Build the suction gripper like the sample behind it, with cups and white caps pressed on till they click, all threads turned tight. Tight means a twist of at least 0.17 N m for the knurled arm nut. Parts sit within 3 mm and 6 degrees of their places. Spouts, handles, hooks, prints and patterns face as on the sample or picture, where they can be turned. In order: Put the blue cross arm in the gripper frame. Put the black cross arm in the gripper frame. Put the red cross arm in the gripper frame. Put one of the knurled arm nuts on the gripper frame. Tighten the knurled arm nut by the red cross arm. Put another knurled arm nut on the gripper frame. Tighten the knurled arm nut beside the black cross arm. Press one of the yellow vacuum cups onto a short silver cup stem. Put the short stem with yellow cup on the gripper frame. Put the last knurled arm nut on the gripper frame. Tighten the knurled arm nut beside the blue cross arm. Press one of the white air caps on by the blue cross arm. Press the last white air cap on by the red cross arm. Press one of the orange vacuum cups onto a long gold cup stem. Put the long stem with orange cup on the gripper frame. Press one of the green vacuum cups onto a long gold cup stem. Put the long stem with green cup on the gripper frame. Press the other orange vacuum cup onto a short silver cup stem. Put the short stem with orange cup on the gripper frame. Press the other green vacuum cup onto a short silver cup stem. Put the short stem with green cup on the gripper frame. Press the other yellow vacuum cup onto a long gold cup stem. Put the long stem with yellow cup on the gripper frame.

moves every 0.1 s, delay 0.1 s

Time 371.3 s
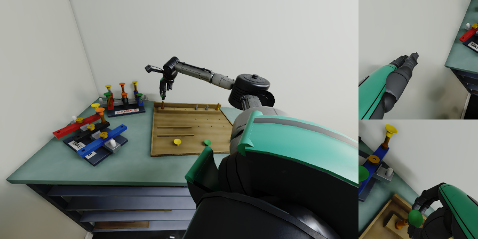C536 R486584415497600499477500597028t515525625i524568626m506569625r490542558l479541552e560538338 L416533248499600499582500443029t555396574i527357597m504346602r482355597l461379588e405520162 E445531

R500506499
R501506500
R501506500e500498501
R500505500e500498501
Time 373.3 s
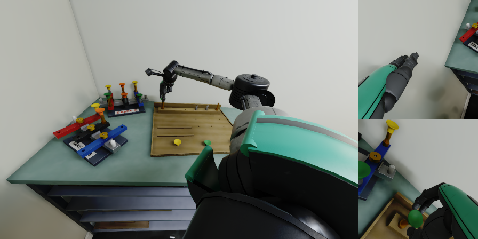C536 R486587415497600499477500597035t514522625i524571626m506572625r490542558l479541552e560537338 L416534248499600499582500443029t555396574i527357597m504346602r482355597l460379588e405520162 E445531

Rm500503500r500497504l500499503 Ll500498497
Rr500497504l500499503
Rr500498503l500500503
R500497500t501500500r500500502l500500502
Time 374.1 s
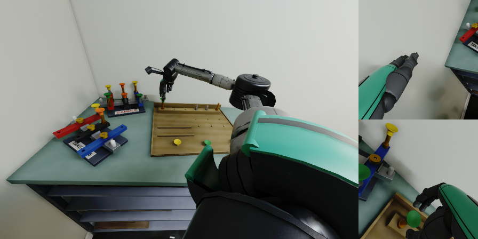C536 R486584414497600500477499597042t515519625i524576626m506575625r490539565l478540558e561537338 L416534248499600499582500443029t555396574i527357597m504346602r482355597l461379588e405520162 E445531

R505498482503500498500
R504501484
R502503491
R501507498
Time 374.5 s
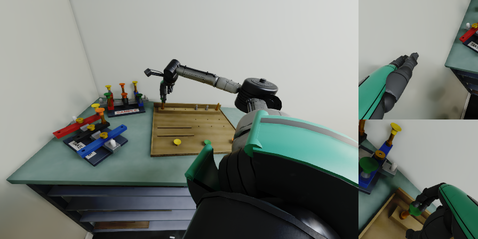C536 R488584408499600503477497597042t515519625i524576626m506575625r490540566l479539559e566539336 L416534248499600499582500443029t555396574i527357597m504346602r482355597l461379588e405520162 E445531

R501513501
R503518501
R504524501i500501500
R504525501
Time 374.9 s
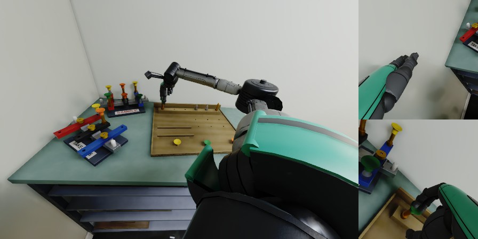C535 R487586410497600506477494597041t515519625i524574625m506574624r490540566l479539559e566540337 L416534248499600500582501443029t555396574i527357597m504346602r482355597l461379588e405521163 E445531

Rm501502502
L499500506
Rm501503503
Ri499502501
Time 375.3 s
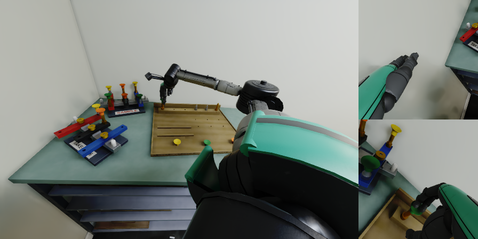C535 R487586410497600508477492597040t515519625i524574625m506573624r490540566l479539559e567541337 L416534248499600500582501443029t555396574i527357597m504346602r482355597l461379588e405521163 E445531

R502517501m501504503
R501506501
R499498502i499502501m501504503
R499495504
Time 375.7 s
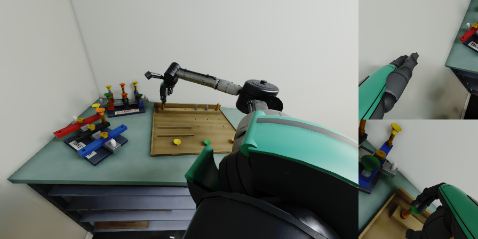C536 R488585409499600505477495597042t515519625i523576625m506575625r490540566l479539559e566540336 L416534248499600500582500443029t555396574i527357597m504346602r482355597l461379588e405520162 E445531

R497495510498500499500 Ll500501501
R495497519i501499500 Ll499498497
R495501519m500499499
R498507510m499498499
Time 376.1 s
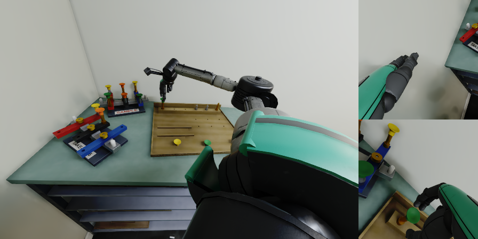C536 R486584415499600503477497597043t515519625i524576626m507578627r490540566l479539559e561538338 L416533248499600500582501443029t555396574i527357597m504346602r482355597l461380589e405520162 E445531

R500510502m499498499
R501508499m500499499
R501504499m500499499
R500502499 Ll500498497
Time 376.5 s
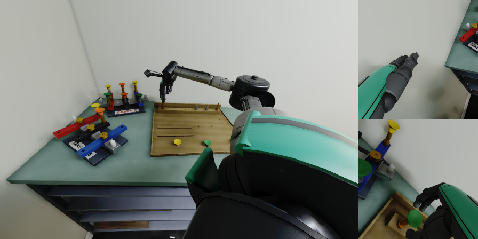C536 R486588415499600503477497597042t515519625i524576626m506576625r490540566l479539559e561538338 L416534248499600499582501443029t555396574i527357597m504346602r482355597l460379588e405520162 E445531

hold
hold
hold
Rt500506500i500493500m500495500
Rt500512500i500488500m500489500
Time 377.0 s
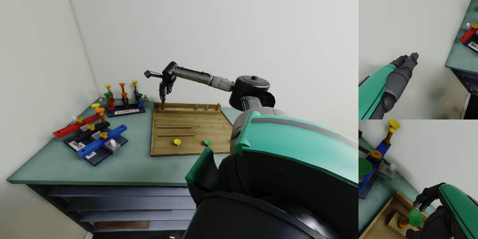C536 R486588415499600503477497597040t515519625i524575626m506574625r490540566l479539559e561538338 L416534248499600499582500443029t555396574i527357597m504346602r482355597l461380588e405520162 E445531

Rt500513500i500487500m500488500
Rt500512500i500491500m500488500
Rt500504498i499498499m500499499
Rt501510497i499497498m500499498r500501498l500501498
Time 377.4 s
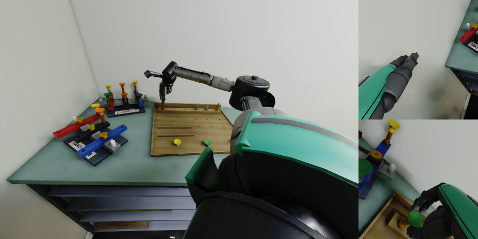C536 R486587415499600503477497597027t515524626i525566627m506567627r490540566l479539559e561538338 L416534248499600499582500443029t555396574i527357597m504346602r482355597l461380588e405520162 E445531

Rt501512496m500498497r500500497l500500497
Rt501513497i499494499m500495498
Rt501511498i499493499r500500497l501500498
Rm500494499r500500497l501501498
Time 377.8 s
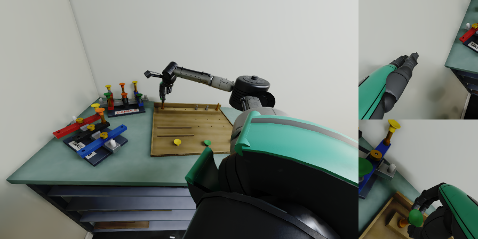C536 R486588415499600503477497597027t515526625i524567626m506569625r491540563l479539556e561538338 L416534248499600499582500443029t555396574i527357597m504346602r482355597l461380588e405520162 E445531

hold
Rr500500497l500500498
hold
R500493500r499500497l500500498
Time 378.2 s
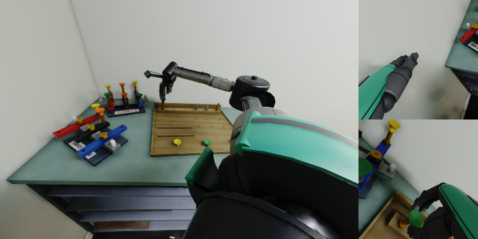C536 R486588415499600503477497597027t515525625i524566626m506568626r491540560l479540554e561538338 L416534248499600499582500443029t555396574i527357597m504346602r482355597l461379588e405520162 E445531

R500482500
R492473496500499500500
R477468490500498500500r500501499l500501499
R463469484500496500500e478484504
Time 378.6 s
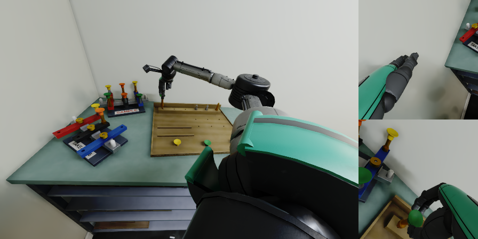C536 R482578413499600503476497597027t515525625i524566626m506568626r490540558l479540552e558536339 L416534248499600499582501443029t555396574i527357597m504346602r482355597l461379588e405520162 E445531

R456474479500496499500e474483505
R454478475500496499500r500501499l500501499e473484504
R454481473499496500500e472486503
R454482473499496500500e470486502
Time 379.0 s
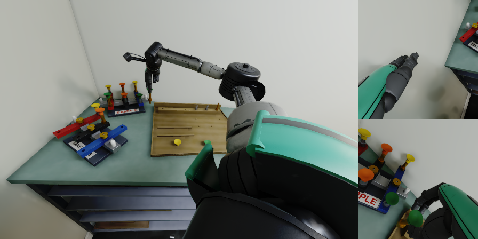C536 R463569403500600502470498595027t515525625i524566626m506568626r490541557l478542551e547529340 L416534248499600499582500443029t555396574i527357597m504346602r482355597l461379588e405520162 E445531

R455483471500496500500r500501499e471486500
R455484469500495500500e471488499
R455485468500495500500e469489498 Ll500501501
R456487467499496500500e468488496 Ll499498497
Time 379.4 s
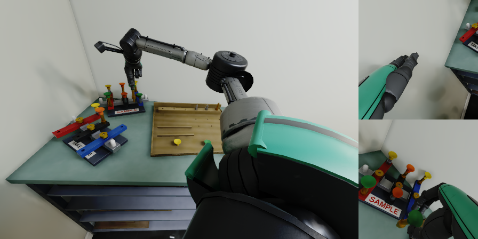C536 R444562391500600502464498593027t515525625i524566626m506568626r490542556l478542551e535524340 L416533248499600499582501443029t555396574i527357597m504346602r482355597l461379588e405520162 E445531

R457488466499496500500e468488494
R457489465500496500500e467488492
R458490463500496500500
R458491462500496501500
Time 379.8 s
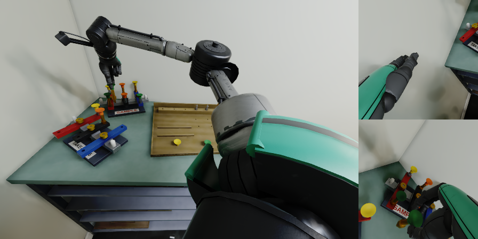C536 R426558376500600501458499591027t515525625i524566626m506568626r490542556l478542551e520519337 L416534248499600499582500443029t555396574i527357597m504346602r482355597l460379588e405520162 E445531

R460493461500496500500 Ll500498497
R461495460500496500500
R461497459500495500500e467494484
R463501458500495500500e469495483
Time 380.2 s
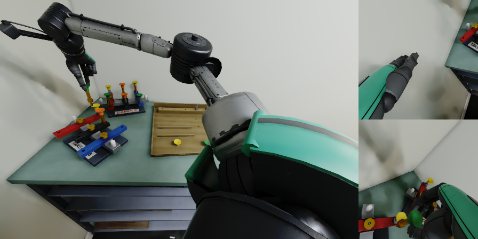C536 R409556359500600501453499588027t515525625i524566626m506568626r490542556l478542551e506518331 L416534248499600499582500443029t555396574i527357597m504346602r482355597l461380588e405520162 E445531

R464504457500496500500e468497481
R467512458500496500500e472503483
R471521460499496501500e476506486
R479526469499496501500
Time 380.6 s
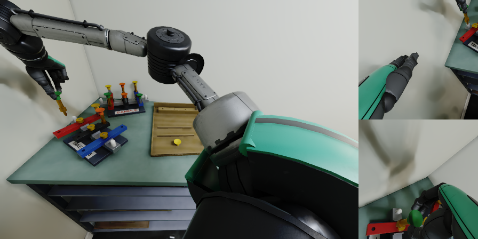C536 R395561341500600500447500585027t515525625i524566626m506568626r490542556l478542551e494518324 L416534248499600499582500443029t555396574i527357597m504346602r482355597l461380588e405520162 E445531

R488527481500497500500
R496520492500498500500
R500510498
Rt502511497r499501500
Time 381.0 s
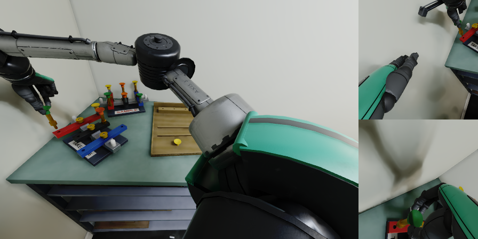C536 R392569336500600500445500583027t515525625i524566626m506568626r490542556l478542551e492521323 L417533248499600499582500443029t555396574i527357597m504346602r482355597l461380588e405520162 E445531

hold
R500499500
hold
hold
hold
